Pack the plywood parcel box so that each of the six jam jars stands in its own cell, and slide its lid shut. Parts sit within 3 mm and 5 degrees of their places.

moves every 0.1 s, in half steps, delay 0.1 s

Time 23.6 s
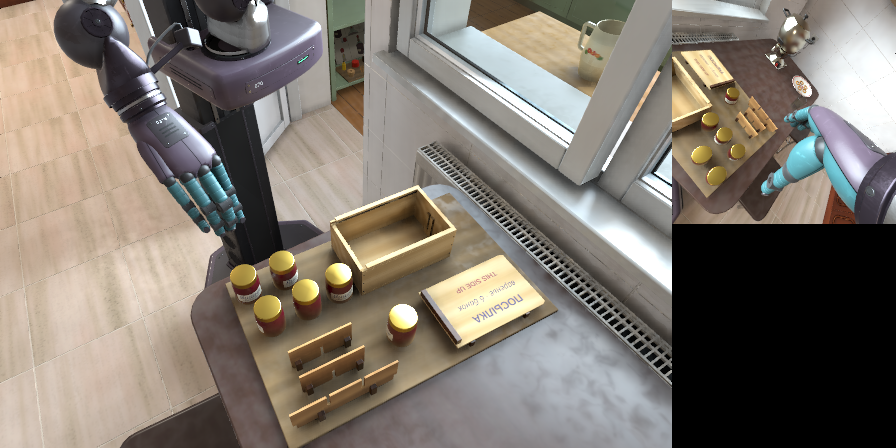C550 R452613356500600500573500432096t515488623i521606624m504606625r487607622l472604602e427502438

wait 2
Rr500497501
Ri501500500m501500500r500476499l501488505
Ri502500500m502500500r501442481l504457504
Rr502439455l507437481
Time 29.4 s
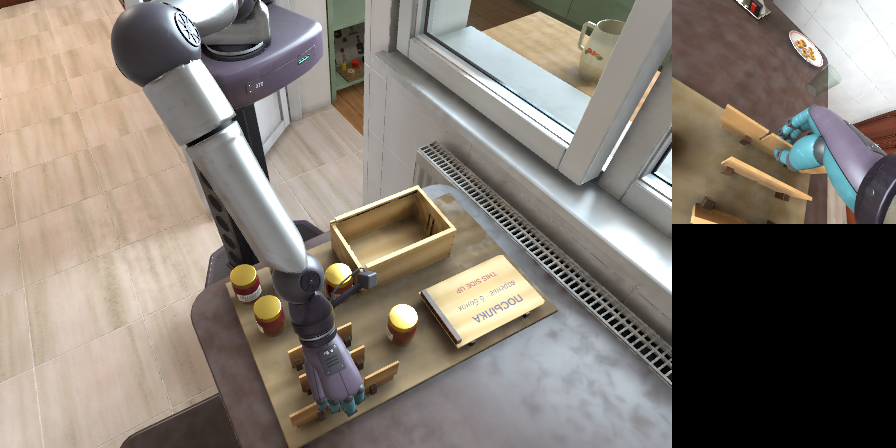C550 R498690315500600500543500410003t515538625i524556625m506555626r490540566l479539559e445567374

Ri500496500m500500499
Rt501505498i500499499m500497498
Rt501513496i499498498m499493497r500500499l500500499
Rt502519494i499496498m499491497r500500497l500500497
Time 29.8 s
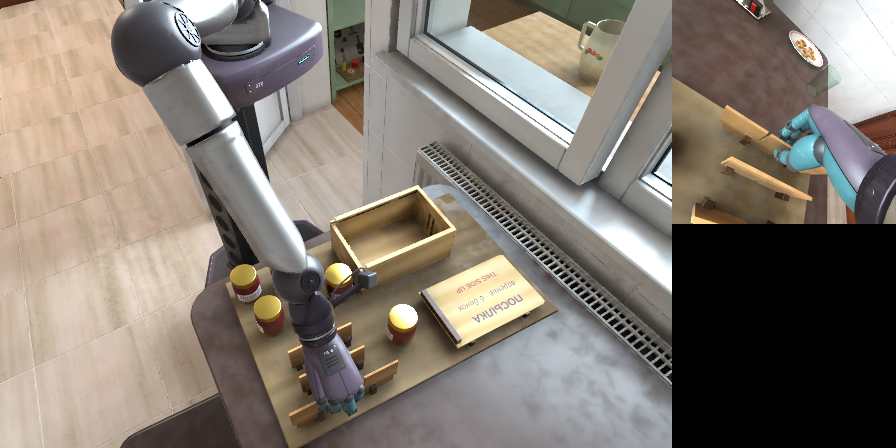C550 R498690315500600500543500410001t515538624i524554625m507553625r490540566l479539559e445567374

Rt502520493i498493497m499490495l501500497
Rm499489495r500500497
Rm499489494r500500497l501501498
Rl501500498
Rr500500497l500500498
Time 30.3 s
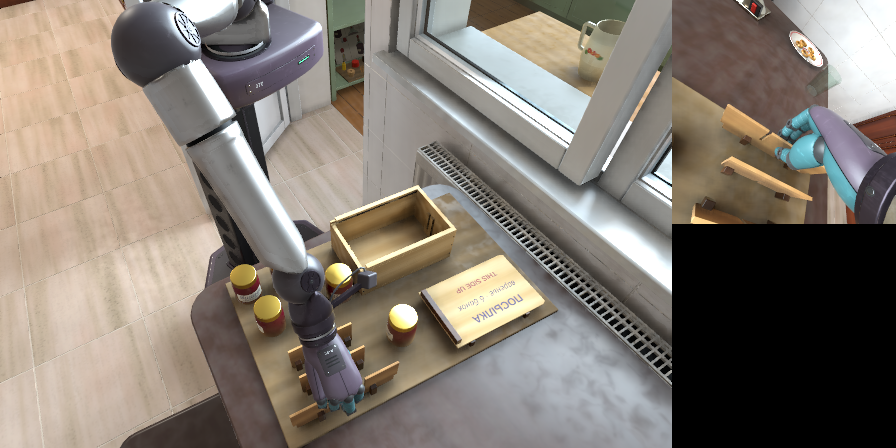C550 R498690315500600500543500410000t515540624i523554625m506553626r490540562l479540556e445567374

Rr500500497l500500498
Rr500498498l501499500
Rm500491496
hold
Rl501499500
hold
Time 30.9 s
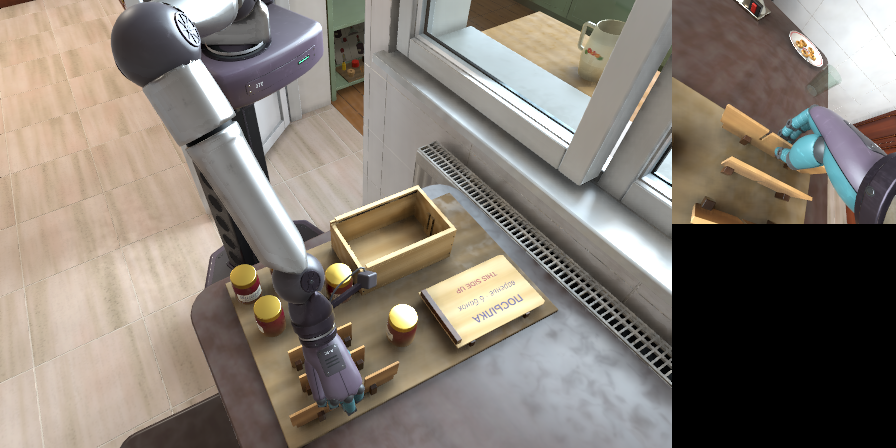C550 R498690315500600500543500410000t515540624i523554625m507554626r491538559l480538554e445567374

hold
Rm499492496
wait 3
R500478503
R499456501
R500430503
R500412503e517418525
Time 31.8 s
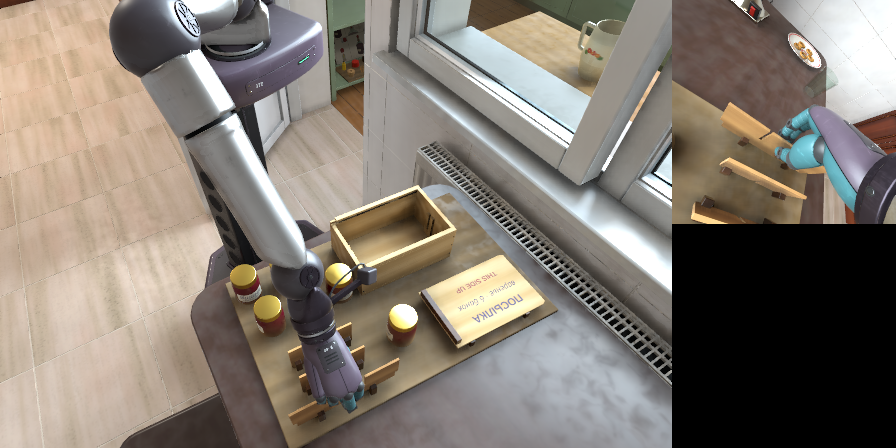C550 R498684315500600500543500410000t515540624i523554625m507554626r491538559l480538554e446561376

R500394508e526400536
R503386520e533392546
R515408553e509410542
R526444589499500499500e478444529
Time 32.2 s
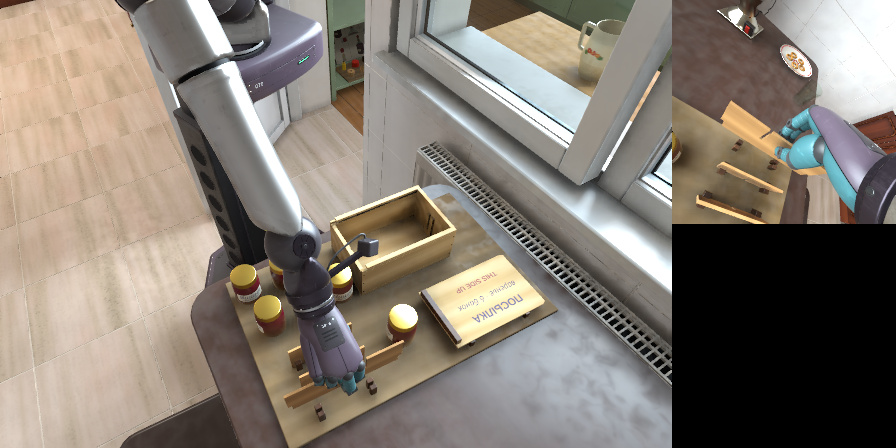C550 R498668317500600500543500410000t515540624i523554625m507554626r491538559l480538554e449548380

R532476617e458474515
R536490627e461490506
R539496629497500500500
R539500629
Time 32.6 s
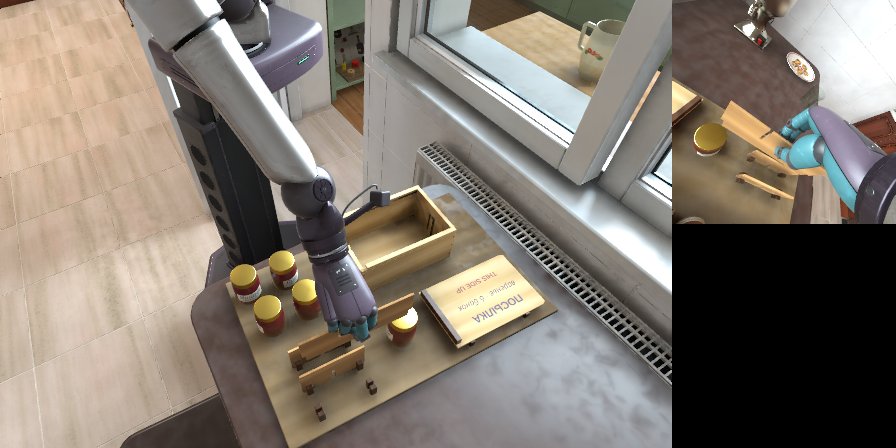C550 R505664338500600499543499410000t515540624i523554625m507554626r491538559l480538554e442541384

R538500631499500499500
R538500631e515508496
R538500631499500499500e522514491
R538502631e535518490
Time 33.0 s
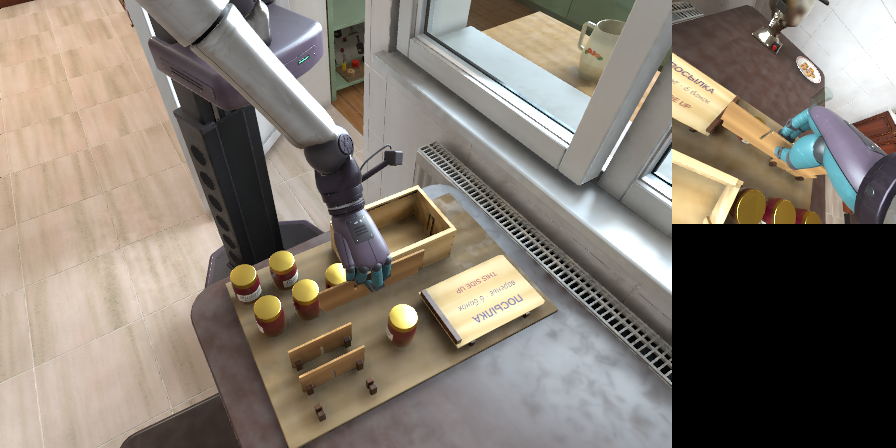C550 R512664361501600498543497410000t515540624i523554625m507554626r491538559l480538554e444542383

R538500631e546520489
R536500630e561522492
R535500625499500499500
R533502618
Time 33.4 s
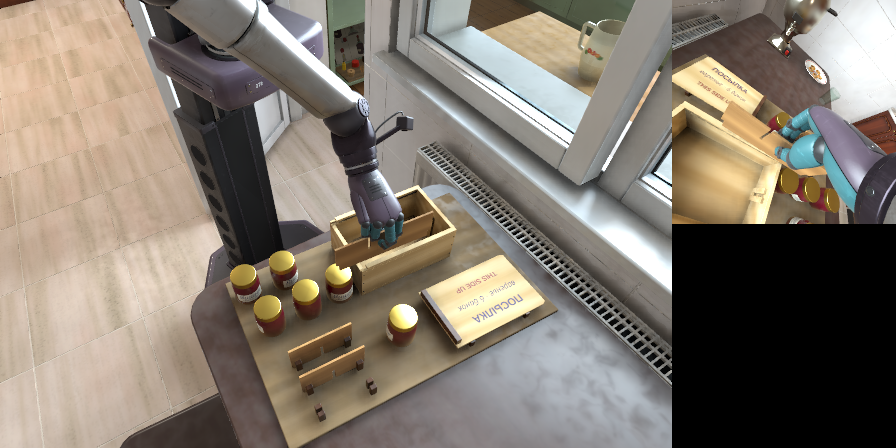C550 R519664383502600497543496410000t515540624i523554625m507554626r491538559l480538554e453546382

R526502597
R520500572
R511498541e530514501
hold
